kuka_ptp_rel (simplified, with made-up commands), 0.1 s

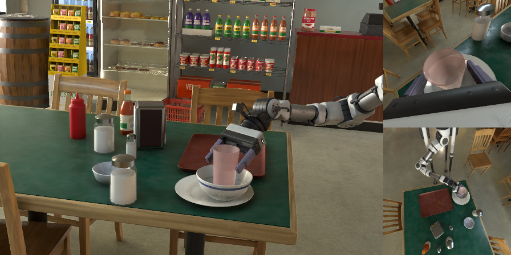R joints 75 57 -98 122 -108 44 -17, 722 116 796, 45 71 -53, 84 -54 0, 92. Torso joints 588. Camera 636 1314 1258, 14 -95 -29, -99 -16 5

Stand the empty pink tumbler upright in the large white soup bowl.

PTP_REL {A1 0.38, A2 0.28, A3 0.17, A4 0.43, A5 0.38, A6 0.20, A7 0.02}
